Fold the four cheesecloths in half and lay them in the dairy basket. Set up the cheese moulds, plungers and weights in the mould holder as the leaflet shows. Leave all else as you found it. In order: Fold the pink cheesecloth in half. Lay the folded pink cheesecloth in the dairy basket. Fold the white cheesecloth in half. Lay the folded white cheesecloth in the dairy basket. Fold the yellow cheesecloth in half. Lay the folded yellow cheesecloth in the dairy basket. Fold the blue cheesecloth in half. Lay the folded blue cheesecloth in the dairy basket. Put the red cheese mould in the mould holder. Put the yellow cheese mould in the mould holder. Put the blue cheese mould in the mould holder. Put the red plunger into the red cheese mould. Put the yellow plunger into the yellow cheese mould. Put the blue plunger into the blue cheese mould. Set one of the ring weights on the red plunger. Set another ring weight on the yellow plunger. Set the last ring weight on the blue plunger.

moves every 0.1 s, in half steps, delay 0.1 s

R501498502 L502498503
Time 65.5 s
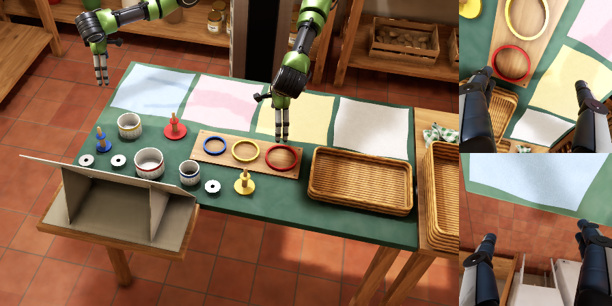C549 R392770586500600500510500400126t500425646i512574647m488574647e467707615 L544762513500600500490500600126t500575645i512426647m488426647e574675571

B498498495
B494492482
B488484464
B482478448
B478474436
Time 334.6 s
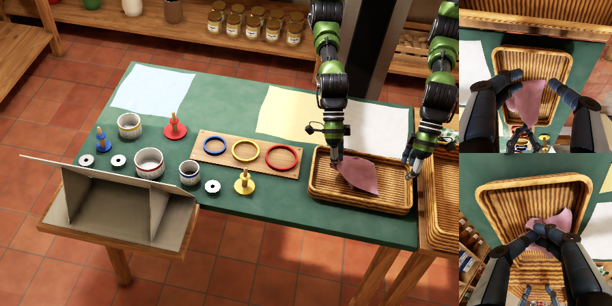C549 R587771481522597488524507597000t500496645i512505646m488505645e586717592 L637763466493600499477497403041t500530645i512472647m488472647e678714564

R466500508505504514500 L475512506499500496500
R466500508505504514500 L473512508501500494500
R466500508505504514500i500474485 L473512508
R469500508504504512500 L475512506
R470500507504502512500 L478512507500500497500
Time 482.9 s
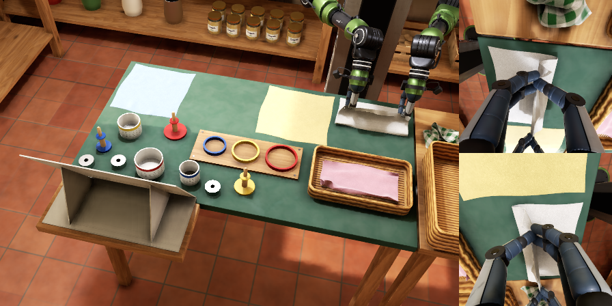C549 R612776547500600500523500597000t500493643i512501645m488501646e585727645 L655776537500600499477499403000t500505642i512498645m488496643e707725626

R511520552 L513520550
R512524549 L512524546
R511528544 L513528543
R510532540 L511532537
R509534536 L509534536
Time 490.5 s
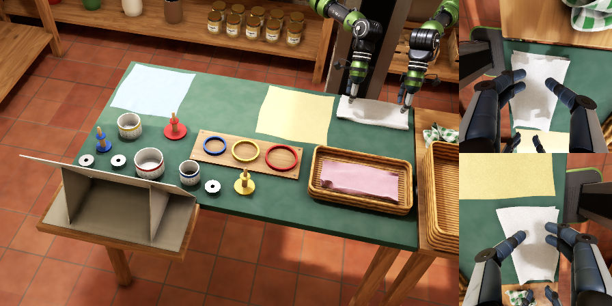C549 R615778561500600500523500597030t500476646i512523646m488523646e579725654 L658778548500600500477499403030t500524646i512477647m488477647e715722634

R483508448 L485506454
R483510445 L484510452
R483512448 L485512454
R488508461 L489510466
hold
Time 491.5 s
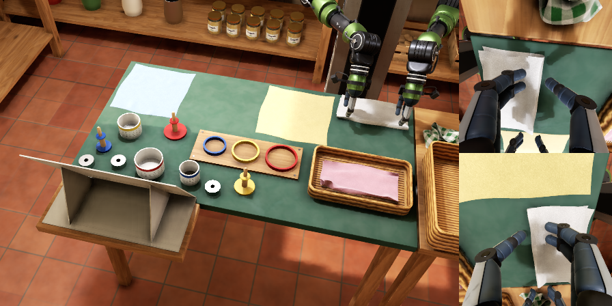C549 R611781547500600500523500597030t500476646i512523646m488523646e585727645 L655781537500600500477499403030t500524646i512477647m488477647e707726626

R498508501 L500506503
R500516503 L500514503
R498524504 L501524504
R496530505 L501530504
R496534505 L501534504
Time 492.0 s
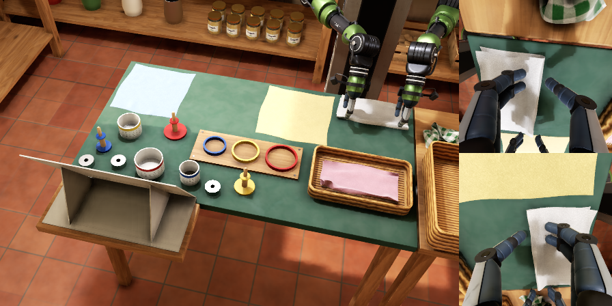C549 R611783547500600500523500597030t500476646i512523646m488523646e585727646 L655783537500600500477499403030t500524646i512477647m488477647e707726626

R496534505 L502534503
R496530505 L502530503
R498524504 L502524503
R498516504 L501516502
L501508502
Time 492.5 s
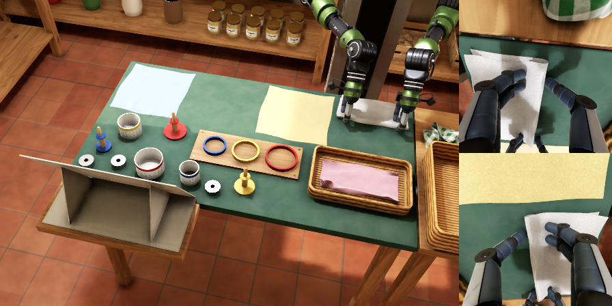C549 R610789548500600500523500597030t500476646i512523646m488523646e585727646 L655789537500600500477499403030t500524646i512477647m488477647e707725626

hold
Ri500500501m500500501
Rt500500499 Lm500499500
Li500499501
L500506500500500500500
Ri500501501m500501501
Rt500503501i500497501m500497501 Lt500495500i500503501m500503501
R500506503t500504500i500496500m500496500 L502504503i500504501m500504501
R501506504t500504500i500496500m500495500 L502504506t500495500
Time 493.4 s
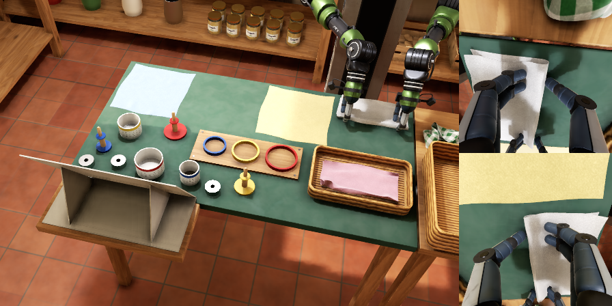C549 R610789548500600500523500597029t500476645i512522646m488522647e585727646 L655789537500600500477500403028t500523646i512478646m488478646e707726625

R500506507t500505500i500495500m500495500 L502506506t500495500i500505500m500506500
R500506507m500495500 L502506506t500495500i500505500m500506500
R500506507t500504500i500496500m500495500 L502506506t500494500i500505500m500506500
R500506507t500505500i500496500m500495500 L503506508t500494500i500505500m500506500
R500506507t500505500 L502506509t500493499i500505500m500506499
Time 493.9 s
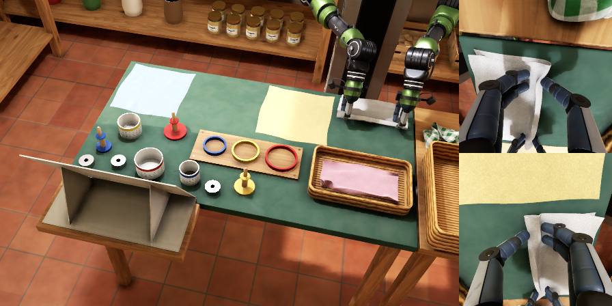C549 R610789549500600500523500597017t500483645i512517646m488516646e585727647 L655789539500600500477500403016t500517646i512483647m488484647e708725626

R500506507t500505500i500496501m500496500 L503506510t500498499i500505500m500506500
R502506509t500505500m500496500 L502506513i500505500m500506500
R501506512t500506499i500496500m500495500 L504506515i500505500m500505500
R501506512t500506499i500501500m500495500 L504506512i500505500m500506500
R501508512t500507499m500495500 L504506512i500505500m500506500
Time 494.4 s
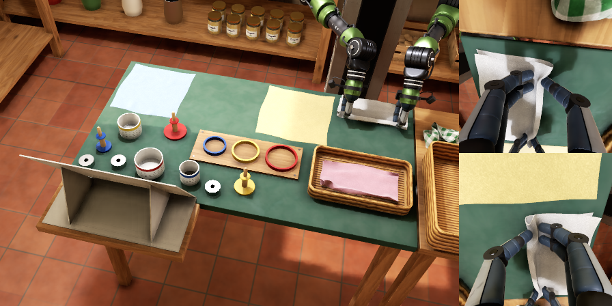C549 R610789550500600499523501597008t500487646i512513646m488511647e584726648 L655789540500600499477499403010t500518647i512490647m488492647e709725628

R501508512m500495500 Lt500497499i500505500m500506500
Rt500507499m500495500 Li500505500m500506500
Rt500508499m500494500 Li500506500m500505499
Rm500494500 Li500504500m500502499
Rt500509498m500494499 Lt500483493i500510495m500511494
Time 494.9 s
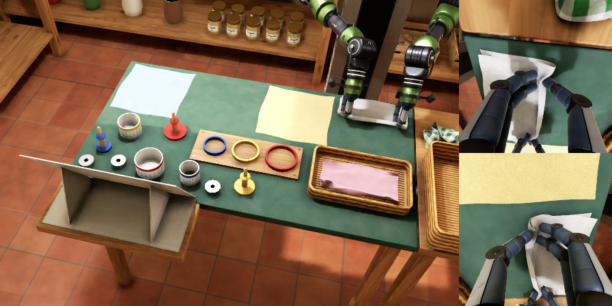C549 R611789551500600498523502597004t500489647i512514646m488506647e584726649 L655789541499600499477499403007t500520647i512495647m488497648e709725628

Rt500508498m500497499 Lt500471486i500518489m500520489
Rt500518491i500490496m500489494 Lt500464478i500524484m500525484
Rt500529483i500481492m500480489 Lt500470482i500520487
Rt500536475i500475488m500473483 Lt500472483m500522486
hold
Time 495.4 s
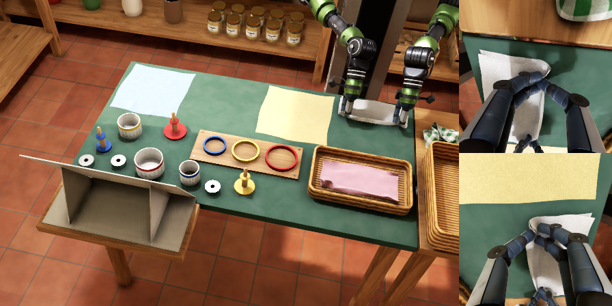C549 R611789551500600498523502597000t500491647i512511645m488504647e584726649 L656790541500600499477499403000t500511643i512502643m488503645e709725628

hold
Ri500480490
R500506507 L502500503
R500494503 L500490503
R499480498500500500500 L497476500
R498464494 L496462495
R497454490500500500500 L496452491
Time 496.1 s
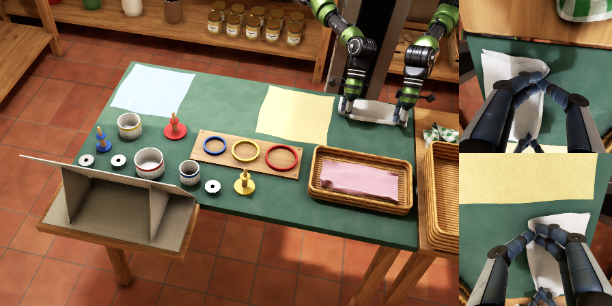C549 R611788551500600499523501597000t500491646i512508644m488504647e584726649 L656789541500600500477500403000t500510643i512502643m488503645e710725628

R494448489 L496448485
R494446485 L496444481
R491442482 L495440476
R490442477 L492440473
R487440472 L492438469
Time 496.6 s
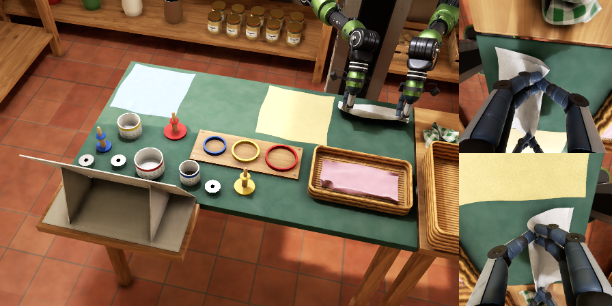C549 R610777548500600499523501597000t500493646i512506644m488504647e585727647 L654777537499600500477500403000t500510643i512502643m488503645e708725626

R485442466 L489440463
R483442460 L486440455
R479442453 L483442450497500500500
R477446447498500501500 L479444446
R477448442 L478448444
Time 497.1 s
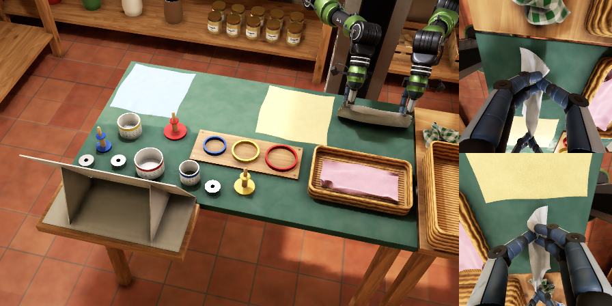C549 R607766540500600499523501597000t500493646i512506644m488504647e588727640 L652766529499600499477499403000t500510643i512502643m488503645e702727619

R475452441497500502500 L477452442497500500500
R475456444 L478458444
R477462447496500501500 L477462447496500501500
R481468454 L481470454
R487478470 L487478470
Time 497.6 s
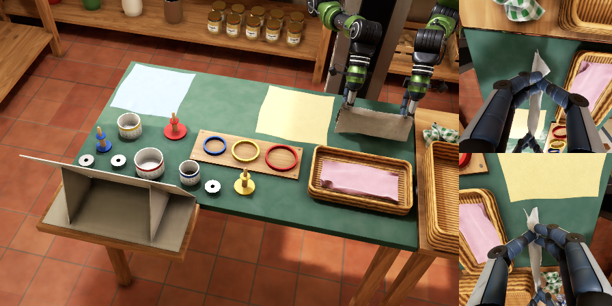C549 R602758528500600497523503597000t500493646i512506644m488504647e590727629 L647757518499600498477498403000t500510643i512502643m488503645e695727608

R492488483 L495488484
hold
hold
hold
hold
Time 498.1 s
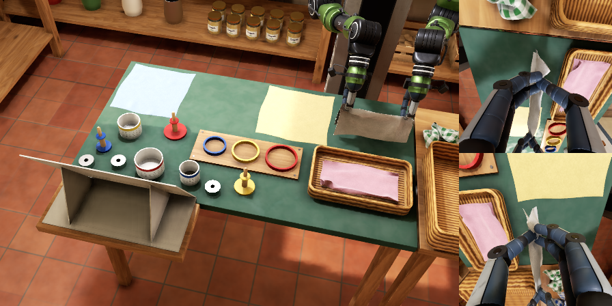C549 R601756525500600497523503597000t500493646i512506644m488504647e591727625 L646755515499600497477497403000t500510643i512502643m488503645e693727604

R500500503
hold
hold
hold
hold
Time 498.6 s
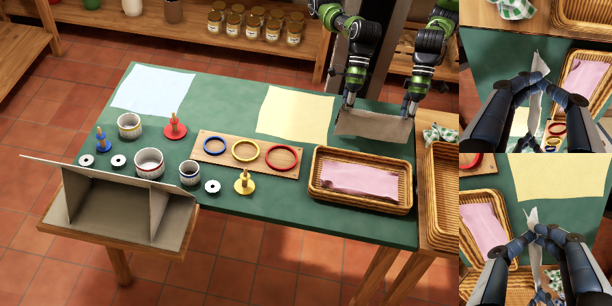C549 R601756525500600497523503597000t500493646i512506644m488504647e591727625 L646755515499600497477497403000t500510643i512502643m488503645e693727604

hold
hold
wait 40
R498496494 L496496495
R494492485498500501500 L493492488498500501500
R490488477 L492488479
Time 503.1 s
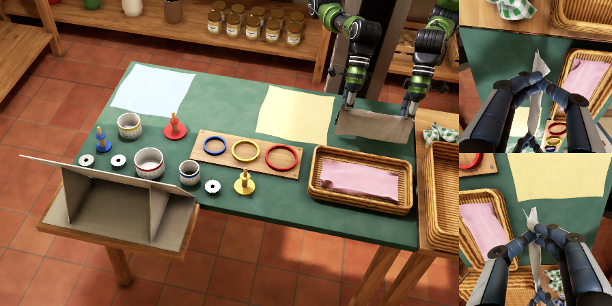C549 R601756525500600497523503597000t500493646i512506644m488504647e591727625 L646755515499600497477497403000t500510643i512502643m488503645e693727604

R490486473496500501500 L490486473496500501500
R490486470 L489486468
R489486468496500501500 L488486467496498501500
R488486464 L488486464
R487484462496500501500 L487484462496500501500
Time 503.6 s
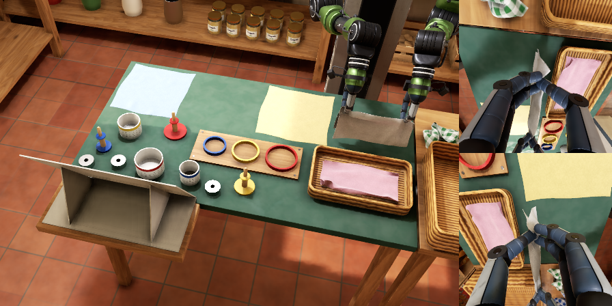C549 R599753520499600495523505597000t500493646i512506644m488504647e591726621 L644753509499600495477495403000t500510643i512502643m488503645e690727599

R486486458494500502500 L487486460496500501500
R485488456 L486488455494500502500
R483490455494500502500 L485490451494500502500
R483492450494502502500 L484492449494500502500
R482494446494500502500 L483494445493500500500
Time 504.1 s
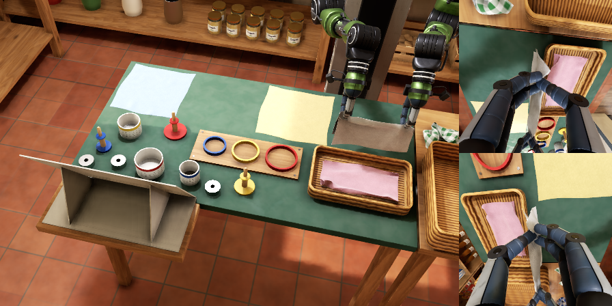C549 R596751511499600492523508597000t500493646i512506644m488504647e591725614 L641751501498600492477492403000t500510643i512502643m488503645e687725593

R480496440491500502500 L481496442491500502500
R479498436491500502500 L479498436491500502500
R477498430490500503500 L477498430490500503500
R475498424490500503500 L477498422490500503500
R473498418488500504500 L476498418488500504500
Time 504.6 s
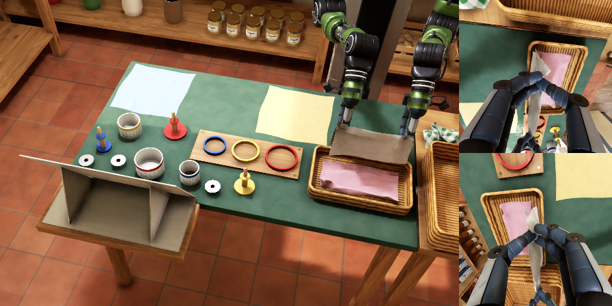C549 R592751499497599487523513597000t500493646i512506644m488504647e591723606 L637750488497599487477487403000t500510643i512502643m488503645e683723585

R471498414487500502500 L473500415487500502500
R469498413485500504500 L474498412485500504500
R472498413485500504500 L473498410485500504500
R472498413485500504500 L474498412485500504500
R473500415485500504500 L476498415487500502500
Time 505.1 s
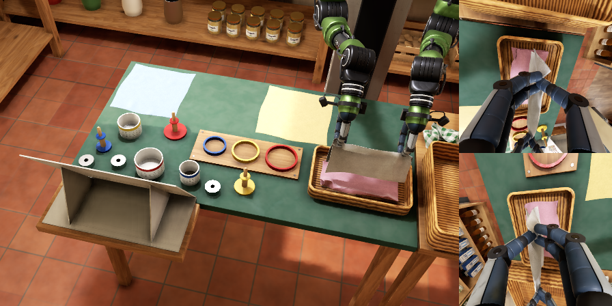C549 R587751482495598480522521595000t500493646i512506644m488504647e590718595 L631751471495598480477479405000t500510643i512502643m488502645e678718574

R476500418487500502500 L479500418487500502500
R478500424487500502500 L481500424487500502500t500474484
R481502429487500502500 L483502428488500504500
R482506433488502504500 L485506434488500504500
R483510438490502503500 L486510435490500503500
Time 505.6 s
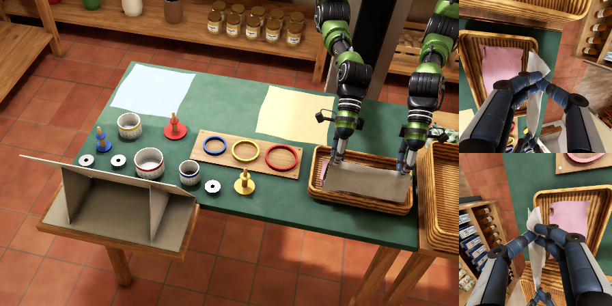C549 R582751465494596472522529593000t500493646i512506644m488504647e589712584 L627751455493596472478471407000t500510643i512502643m488502645e673712564

R485514444490500503500 L488516444490500503500
R488520454491500502500 L489520453491500502500
R492526469 L494526469
R495530484 L497528482
R498534494 L500534493
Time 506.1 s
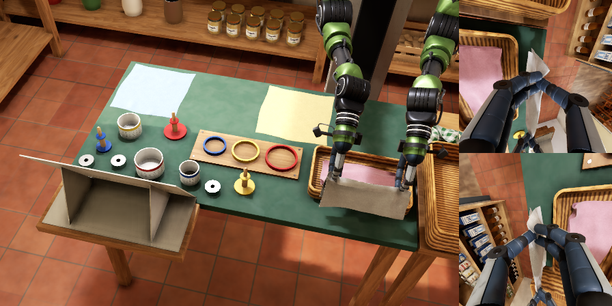C549 R579755454492594466522535591000t500493646i512506644m488504647e588707576 L624754443492594466478465409000t500510643i512502644m488502645e670707557

R499536498 L500536497
R501536504 L502536503
R502532509 L504532509
R504526519502500499500 L507526520502498499500
R508520531504500499500 L508520531504498499500
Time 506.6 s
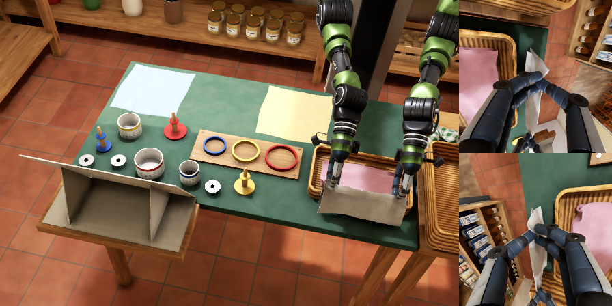C549 R579762453492594466522535591000t500493646i512506644m488504647e588705575 L624761442492594466478465409000t500510643i512502644m488502645e670705555

R510518543506500498500 L511516542506500498500
R512514549507500500500 L511514547507500500500
R510516550509500498500 L513518550509500498500
R509516548509500498500 L512518549509500498500
R511520547509500498500 L511520547509500498500
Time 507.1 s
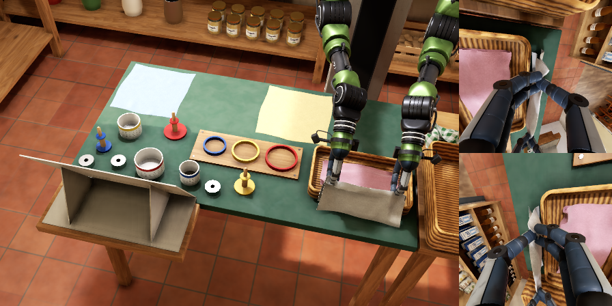C549 R581766460493595469522532592000t500493646i512506644m488504647e589710580 L626765449493595469478468408000t500510643i512502644m488502645e672710561

R509520546509500498500 L511520544509500498500
R509522546509500498500 L511520544508500497500
R509520546509500498500 L512520546508500497500
R511520544509500498500 L511520544508500497500
R510520543509500498500 L511520542509500498500
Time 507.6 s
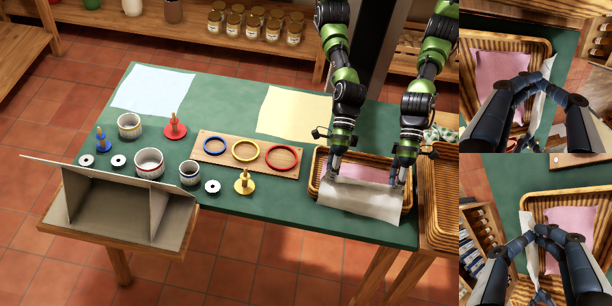C549 R582769468494596474522526594000t500493646i512506644m488504647e589714586 L627769457494596474478473406000t500510643i512502643m488502645e674714566

R509520538 L509520538509500498500
R508520537506500498500 L509520536509500498500
R508520534506500498500 L508520534
R507518532509500498500 L508518531506500498500
R507518530 L507518530506500498500
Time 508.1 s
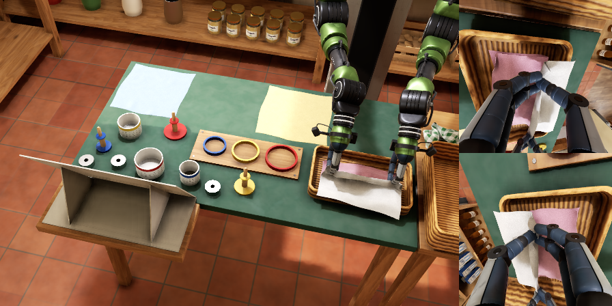C549 R584774475495598479522522595000t500493646i512506644m488504647e590717591 L629774465495598480478479405000t500510643i512502643m488502645e676716570

R506516528507500500500 L507516530506500498500
R505516526506500498500 L508516527506500498500
R505514524 L506514525504500499500
R504514522504500499500 L506514521504500499500
R504514522504500499500 L506514521504500499500
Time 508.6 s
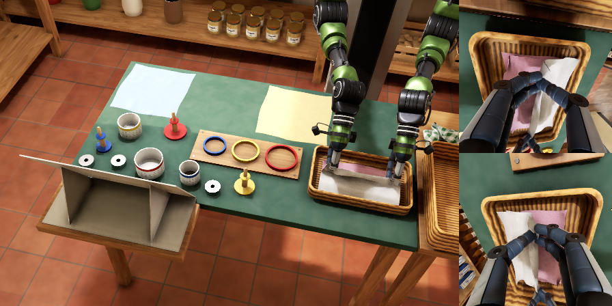C549 R586778481496599484523517596000t500493646i512506644m488504647e590718594 L631777471496599484477483404000t500510643i512502643m488502645e677718573

R504512519 L504512519
R504512519 L504510519504500499500
R503510518502500499500 L505508516
R502508516 L504508515
R502506513502500499500 L504508512
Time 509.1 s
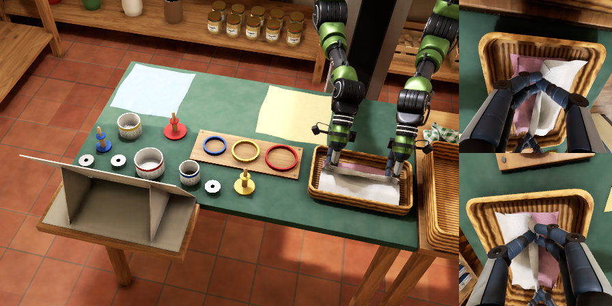C549 R587780485497599486523515596000t500493646i512506644m488504647e590719596 L631780474497599486477486404000t500510643i512502643m488502645e678719575

R501506512 L504506512
R502504509
L502502506
hold
hold
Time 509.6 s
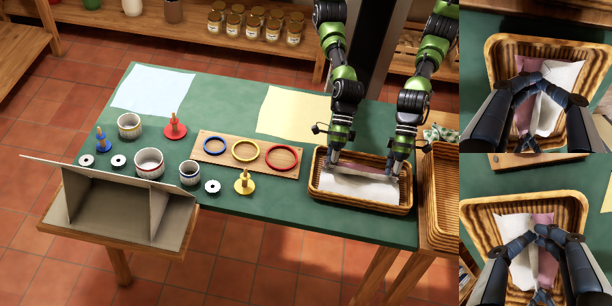C549 R587782487497599487523514596000t500493646i512506644m488504647e590720597 L632782476497599487477486404000t500510643i512502643m488502645e679720577

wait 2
Rt500530480i500485492m500476485 L501498504t500477487i500515491m500518489
R501500504t500513491i500497498m500492493 Lt500491495i500500498m500501496
R502500506t500491498i500511502m500511498 L502498506t500508501i500482502m500482501
R502500509t500483500i500516503m500517499 L503498508t500514503i500480503m500480502
R502498509t500481502i500517503m500519501 L502498509t500517504i500476503m500476502
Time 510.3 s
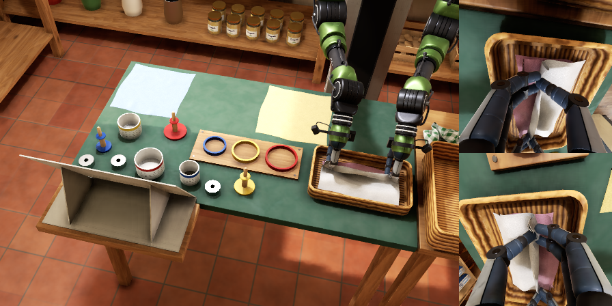C549 R587782487497599487523514596000t500492644i512509644m488507645e590720598 L632782476497599487477486404000t500510642i512497644m488498644e679720577

R503498510t500488502i500510502m500512502 L503498510t500510502i500487501m500486501
R503498510503500500500t500496501i500503501m500504501 L501498512503500500500t500503500m500493500
R504498512 L502498513i500499500m500499500
R502496513t500501500 L502498513t500499500
R504496515502500499500 L504498515502500499500
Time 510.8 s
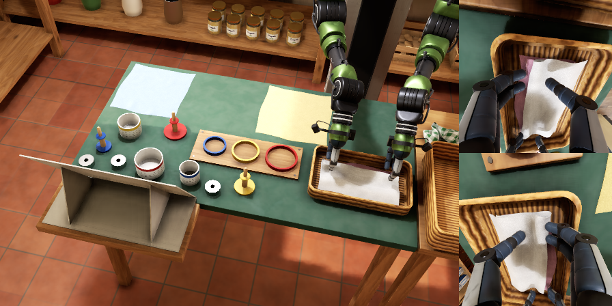C549 R587782489497599488523513597031t500475646i512523647m488523647e590720599 L632782478497599488477487404031t500524645i512477646m488477646e679720578

R505496516504500499500 L505498516503500498500
R504498519 L504498519504500499500
R504496519504500499500 L504496519504500499500
R506494521504500499500 L506494521504500499500
R505488524504500499500 L505488524506500498500
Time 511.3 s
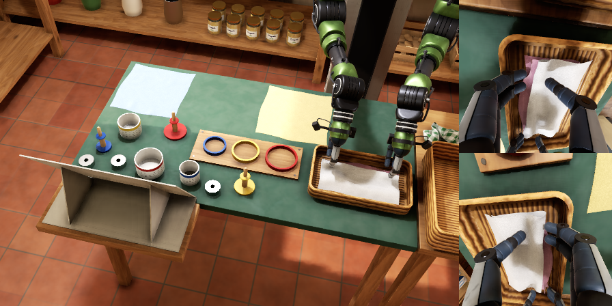C549 R588782491498599490523511597029t500476646i512522647m488522647e590721601 L633781481497599490477489403029t500524645i512478646m488478646e680721580

R506482525506500498500 L506482525m500499501
R506470525i500502500m500502500 L505470526506500498500
R508460527506500498500 L505460526i500498501
R507454530 L506454528504500499500i500499501m500498500
R507456532504500499500 L508456531504500499500m500499500
